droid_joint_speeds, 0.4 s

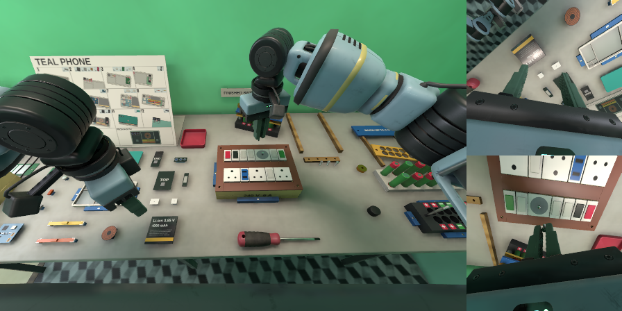R joints 119 19 -80 82 88 -100 -138, 559 -76 122, 0 -1 -100, -35 94 -1, 7. L joints 130 55 -90 137 100 -92 -145, 356 209 126, 0 1 -100, 73 68 1, 55. Torso joints 371. Base. Head 0 50. Camera 204 0 449, 64 0 -77, 0 -100 0

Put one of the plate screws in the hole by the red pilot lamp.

[0.02, -0.65, -0.06, -0.64, -0.07, 0.09, -0.33, 1.00, 0.00, -0.01, 0.00, 0.00, 0.00, 0.00, 0.01, 0.50, -0.001, 0.000, 0.000, 0.000, 0.00, 0.00]
